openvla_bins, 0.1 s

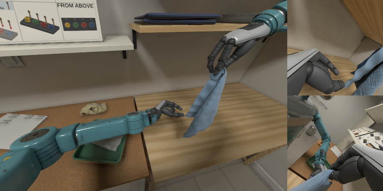R 231 -80 305, -25 78 56, -96 -12 -26, 0, tips 13 41 124, 22 48 125, 2 48 125. L 170 74 445, 97 25 5, -12 61 -78, 9, tips 15 -30 125, 16 -63 125, 6 -44 74. Base. Head -12 38. Camera 552, 0 -79 -62

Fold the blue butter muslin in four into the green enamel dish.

128 128 128 128 128 128 0 128 128 128 128 128 128 128 128 128 134 130 128 128 129 128 24 128 128 128 128 128 128 128 128 128 128 128 128 128 128
